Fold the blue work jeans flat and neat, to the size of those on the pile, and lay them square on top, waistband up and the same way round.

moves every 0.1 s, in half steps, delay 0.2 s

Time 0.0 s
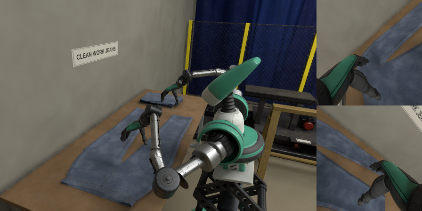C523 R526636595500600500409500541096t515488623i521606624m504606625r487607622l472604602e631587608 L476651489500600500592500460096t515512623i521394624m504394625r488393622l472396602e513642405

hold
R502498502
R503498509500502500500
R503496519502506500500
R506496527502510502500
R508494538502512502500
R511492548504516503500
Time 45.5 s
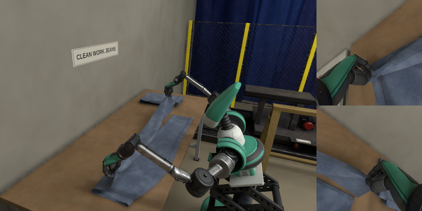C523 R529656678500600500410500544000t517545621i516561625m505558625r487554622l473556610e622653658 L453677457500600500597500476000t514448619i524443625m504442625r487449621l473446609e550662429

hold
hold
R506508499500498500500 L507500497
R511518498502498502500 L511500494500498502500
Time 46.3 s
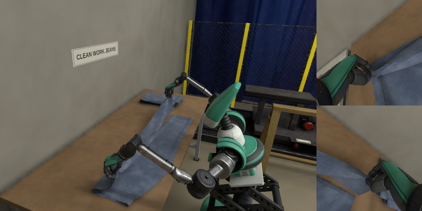C523 R531660678499600501409499542000t517545621i516561625m505558625r487554622l473556610e627656659 L455678456499600500597502477000t514448619i524443625m504442625r487449621l473446609e553663426

R525530494499494504500 L518508491501498504500
R528530492501494504500 L518508491501498506500
R532528489501496504500 L518508491501498506500
R536526488503498507500 L520510491503500507500
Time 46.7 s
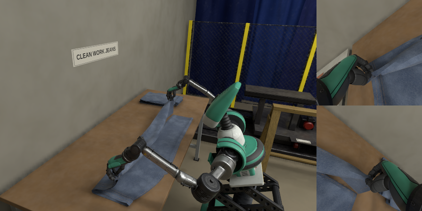C523 R536667677495600502408495538000t517545621i516561625m505558625r487554622l473556610e635660660 L458680454494600501598506479000t514448619i524443625m504442625r487449621l473446609e558665422

R541524486503498509500 L520512489503500507500
R545524485503498509500 L520514489501500506500
R547522483501498508500t503531481 L520514491501500506500
R549522483501500508500 L517516493501500506500
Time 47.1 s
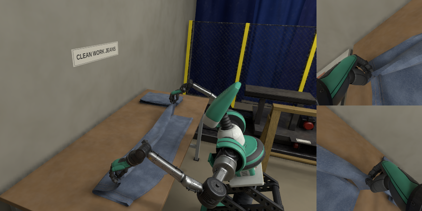C523 R542672675491599504407490537000t517545621i516561625m505558625r487554622l473556610e647665660 L462682453490599502597510479000t514448619i524443625m504441625r487449621l473446609e564668419

R547524483501500508500 L518516491503500505500
R545526485503498507500 L517518493501500504500
R543528485503498507500 L515518492501500504500
R539530486 L515518494501500504500
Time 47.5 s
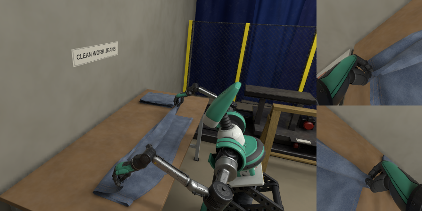C523 R551677672485599506408484536000t518545621i516561625m504558625r487554622l473556610e660669657 L465685451486599503597514479000t514448619i524443625m504441625r487449621l473446609e570670416

R536532488499500504500e548522481 L513518492
R534532487501500504500t503531481 L513518494502500502500
R532532489501500504500l500499500 L511518494501500504500
R530532489501500504500m500488494 L513518496
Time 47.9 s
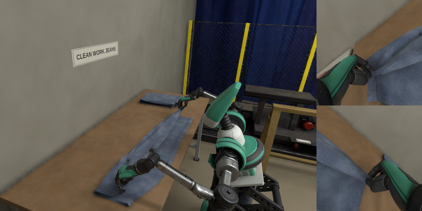C523 R559683669481598507409480535000t518546621i516561625m504558625r487554622l473556610e670673653 L468689450484599503596516479000t514448619i524443625m504441625r487449621l473446609e574672415

R528530490i504475490 L511518496
R526530490501500504500r500499499 L509516495502500502500
R524528492 L507514497501500504500
R521526493499500504500 L509514497
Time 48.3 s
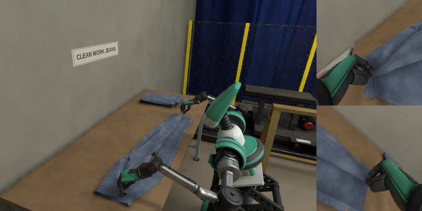C523 R564690667479597509409477535000t518546621i515562625m503558625r487554622l473555610e678676648 L470693449482598504596518479000t514448619i524443625m504441625r487449621l473446609e578672413

R517524495 L507512497500500502500
R515520494500500502500 L507512497
R509512497
R504504499
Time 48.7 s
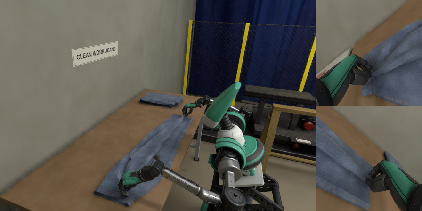C523 R568696665476597509410475535000t518547621i515562626m503558625r487553621l473555610e683677643 L471696449480598504596521479000t514448619i524443625m504441625r487449621l473446609e581673413

hold
hold
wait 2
R504500499t503530482e502510498 L502500498t506475484i495521490
R506500499t501520490i504479492m501492496r500502501l500502500 L507502497t504485491i496516493m500509496r500498500l500498500e504504499
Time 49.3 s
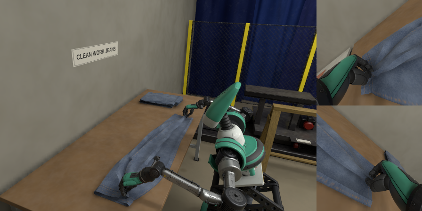C523 R569697665476597509410474535000t518547621i515562626m503558625r487553621l473555610e684678643 L471697449480598504596521479000t514448619i524443625m504441625r487449621l473446609e581673413

R508500499t498497500i504492497m501502499r500509501l500506500 L509502497t501507502i496503498m500500499r500491500l500494500e506506499
R509502497t497489503i505497499m501501500r500507500 L509502497t500515505i496499500r500493500e511508498
R509500497t496481503i504503500m500507500r500509500l500509500 L507500497t501524505i498492500m500494500r501491500l500491500e506502499
R509502497t496486502i503502500m500503500r500503500l500504500 L507502495t502518504i498497500m500499500r500498500l500496500e509506497
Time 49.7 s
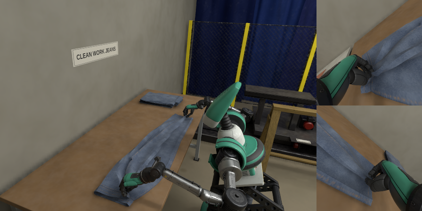C523 R570697665476597509410475535003t518542622i519560625m504559625r487559622l473560610e685679642 L472697448480598504596521479000t514454621i522442625m504440625r487442621l473442609e582674412

R507502497t498487501i501507500m500507500r500507500l500508500 L507502497t500512501i498491500m500494500r500494500l500493500e508504499
R507502497t499498500i500502500m500502500r500502500l500503500 L507502497t500501500i498495500m500499500r500497500l500497500
R507502497t500496500i499506500m500507500r500507500l500507500 L507502497t500504499i499490499m500493500r500492500l500492500
R507500495t501500500i500502500m500502500r500503500l500503500 L509502497t500500499i500495499m500498500r500497500l500497500
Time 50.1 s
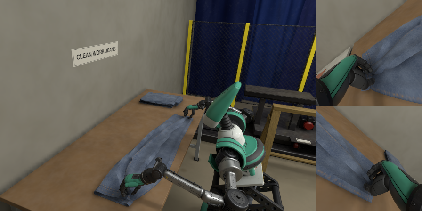C523 R571698664476597509410474535024t515526624i522565625m504565625r487565622l472567610e686680641 L474697448480598504596521479021t515472625i520436625m504436625r487437621l473435609e584674412

R511500492498500498500t501493500i500507500m500507500r500508500l500508500 L515500494500500498500t500506500i500490499m500493500r500493500l500493500
R518500491497502493500t500489500i500511500m500511500r500511500l500511500 L522500489499502494500t500511500i500487500m500490500r500490500l500490500
R524498492498504489500t500487500i500513500m500513500r500513500l501511500 L528498486498502489500t500515500i500482499m500486500r500487500l500485500
R524498490496504487500l500508499 L530498487498502489500i500485499r500489500
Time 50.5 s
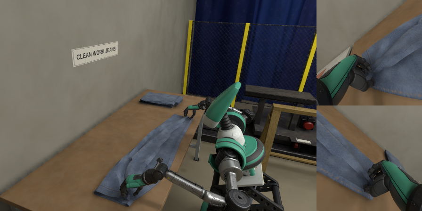C523 R573698663477597508410476535033t515523624i521571625m504571625r487572622l472574610e687680639 L476698447481598504596520479032t515475624i520426624m504430625r487430621l473428610e586675412

R524498488494504485500t500495500l500504499 L528498486498504488500i501491499m500494500
R524496488494504485500 L527496486496504485500i501502501
R524496490494504485500 L524486488496502485500i501508502
R524492492492504485500l500501500 L522474491496502485500
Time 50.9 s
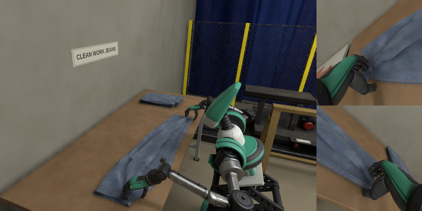C523 R578698661486599506409485538055t515512624i521582625m504582625r487583622l472584609e688679639 L482698444489599503597512477060t515488624i520409623m504418625r487418622l472415610e588675412

R521474493493502483500 L515462492496502487500i500505501
R515454494494500485500 L507454495498500489500
R507446495496500489500 L502452498
R502448498 L500452500
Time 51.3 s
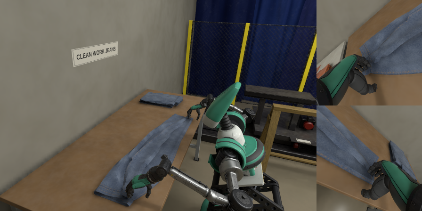C523 R584694659497600501409497541056t515511624i521582625m504582625r487583622l472585609e685677642 L486692442498600500597502475056t515489624i521417625m504418625r487417621l472415609e585673412

R500450500 L498454502
R496452501 L496456501
R493454503 L493460503
R491458503 L493464503
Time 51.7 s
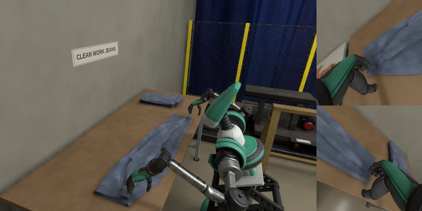C523 R584684658500600500409500541056t515511624i521582625m504582625r487583622l472585609e680675646 L486683442500600500597500476056t515489624i521418626m504418625r487417621l472415609e580672413

R491464505 L493466503
R493470505 L493472503
R495482503 L495482503
L498494502
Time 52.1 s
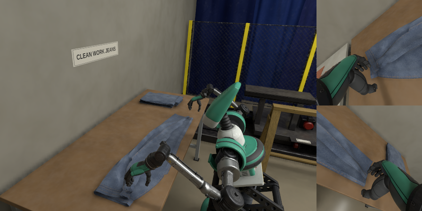C523 R582676659500600500409500541056t515511624i521582625m504582625r487583622l472585609e675673650 L485675443500600501597500476056t515489624i521418626m504418625r487417621l472415609e576670414

hold
hold
hold
R489500492t500503500i500497500m500497500r500497500l500496500 L496500515498502500500t500497500i500502500m500503500r500503500l500502500
R478500486t500505500i500495500m500495500r500495500l500494500 L491500531t500495500i500505500m500505500r500505500l500504500
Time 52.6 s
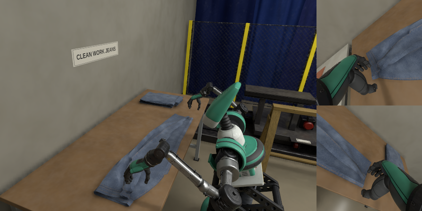C523 R582674659500600500409500541056t515511624i521582625m504582625r487583622l472585609e675672650 L484674443500600501597500476056t515489624i521418626m504418625r487417621l472415609e575670414

R469500481t500505500i500495500r500495500 L485500544498502498500m500505500r500505500
R465502478498500498500i500498500m500499500r500496500 L484502552500502498500t500496500i500502500m500501500l500504500
R462504474t501515497i500493499m500496499 L483504558500504498500t501484498i500507499m500504499r500502500
R458506473498500498500t500502500i500498500m500499500 L482504562498504498500t500499500i500502500m500501500
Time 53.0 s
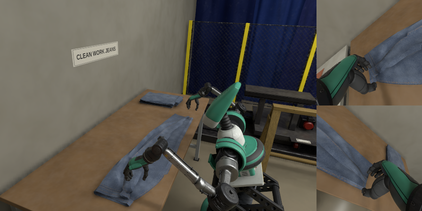C523 R576674656501600499409501541047t515516624i521577625m504578625r487578622l472579609e670671653 L482674451501600500597499474047t515484624i521422626m504422625r487422622l473419610e571669416

R456508471500500498500t501512498i500493499m500496499 L479506566498504498500t501490499i500507499m500505500
R454508470500500498500t499493501i500503501m500501501 L479508568500504498500t499507501i500498500m500499500
R452510470498500498500 L481510572500504498500m500499500
R452512470498500498500 L481510572498504498500e458488524
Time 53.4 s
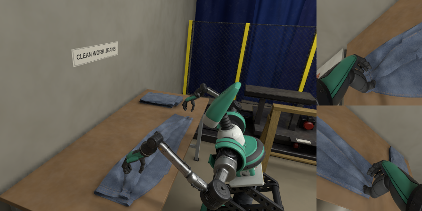C523 R567676650503600499409503541033t516525623i521572625m504575624r487577622l472579609e661668657 L478676464503600499596497472034t516476624i521428625m504426625r487423622l473421610e563667419

R452514470498500498500 L480510574498504498500e457486526
R454514472498500498500 L481510572500504498500e459484526
R454518472 L481514570500504498500e459488530
R456518473500500498500 L481518568498504498500e463490531
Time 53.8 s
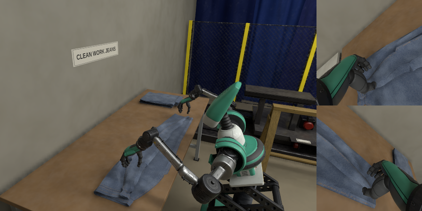C523 R558679644505600498409506541044t514517624i521576626m504576625r487577622l472579609e651666660 L474678479505600498595495469043t515482624i521424625m504424625r487423622l473421610e554665425

R457520475500500498500 L482520564498504498500
R461520478498500498500 L484518560500504498500
R465524478e465494503 L487522557500504498500
R467522481e471496502 L488520553
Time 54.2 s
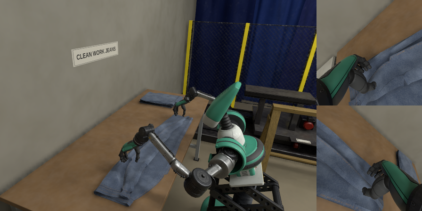C523 R549683639507600497409508541044t514517624i521576626m504576625r487577622l472579609e641666661 L470682492507600497594493466043t515482624i521424625m504424625r487423622l473421610e547663431

R470518483500500500500e472494500 L489520545500502498500
R478516486 L490516537500502498500
R487508492 L495506521500502500500
hold
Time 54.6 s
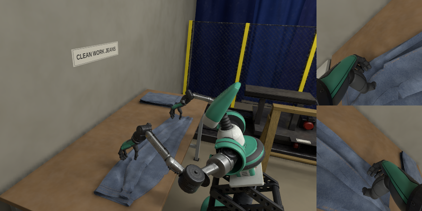C523 R542687636508600497409509541044t514517624i521576626m504576625r487577622l472579609e635664661 L467686502508600497593491465043t515482624i521424625m504424625r487423622l473421610e542663437

R500500500500500500500
hold
hold
hold
hold
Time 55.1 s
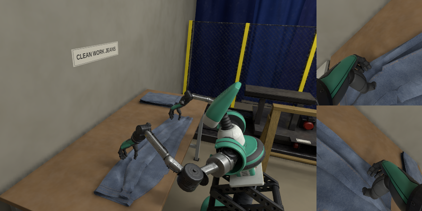C523 R542688635508600497409509541044t514517624i521576626m504576625r487577622l472579609e634665661 L467687503508600497593491464043t515482624i521424625m504424625r487423622l473421610e541663437

L502498498
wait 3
R497502495 L502504502
R493508491 L504510503
R492514489 L504518503
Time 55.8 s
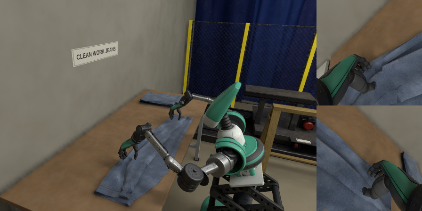C523 R541688635508600497409508541044t514517624i521576626m504576625r487577622l472579609e634665661 L468687503508600497593492464043t515482624i521424625m504424625r487423622l473421610e542663437

R490516488 L504522501
R490518488 L506524503
R491520491 L506524503
R495522491 L504524501
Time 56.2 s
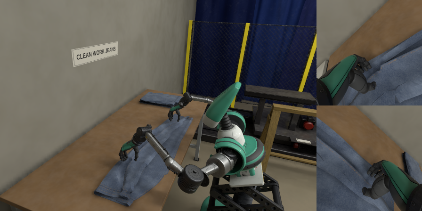C523 R539691633508600497409509541044t514517624i521576626m504576625r487577622l472579609e632665661 L468691503508600497593491464043t515482624i521424625m504424625r487423622l473421610e542664436

R497522493 L504524499
R499522496 L504524499
R500520498 L502522498
R500518498 L502518500
